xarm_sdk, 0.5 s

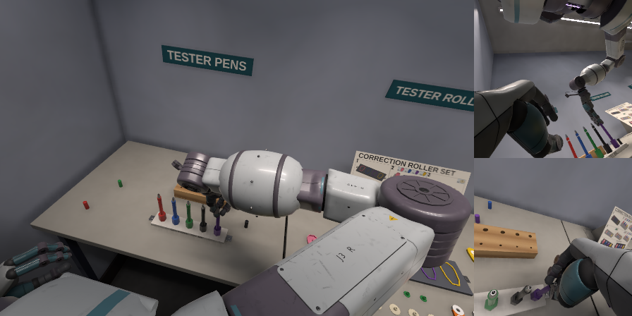R 571 -173 984, -9 6 -99, 82 -56 -10, 0, tips 15 49 152, 34 67 153, 9 70 154. L 293 177 966, 78 -57 -26, -21 15 -97, 30, tips 22 -33 154, 30 -83 155, 6 -84 154. Base. Camera 74 -304 1598, 79 13 -60, 23 -97 8
right.set_servo_cartesian([571.3, -173.0, 984.4, -174.2, 0.1, 55.8])
right.set_gripper_position(0)
right.move_thumb(15.2, 49.4, 152.1)
right.move_index(33.7, 67.4, 153.5)
right.move_middle(9.0, 70.2, 154.4)
left.set_servo_cartesian([292.7, 177.4, 966.1, -105.2, -0.3, -126.2])
left.set_gripper_position(212)
left.move_thumb(21.6, -33.2, 153.7)
left.move_index(29.6, -82.9, 154.5)
left.move_middle(6.0, -83.5, 154.4)
base.move(0.0, 0.0, 0.0)

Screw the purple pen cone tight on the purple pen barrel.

right.set_servo_cartesian([570.6, -174.2, 983.7, -173.9, -0.2, 70.0])
right.set_gripper_position(55)
right.move_thumb(15.3, 44.1, 152.1)
right.move_index(33.9, 72.6, 153.6)
right.move_middle(8.9, 76.4, 154.4)
left.set_servo_cartesian([292.6, 177.0, 966.1, -105.2, -0.3, -126.2])
left.set_gripper_position(213)
left.move_thumb(21.8, -33.2, 153.7)
left.move_index(29.6, -83.2, 154.2)
left.move_middle(5.6, -83.5, 154.4)
base.move(0.0, -0.2, 0.0)
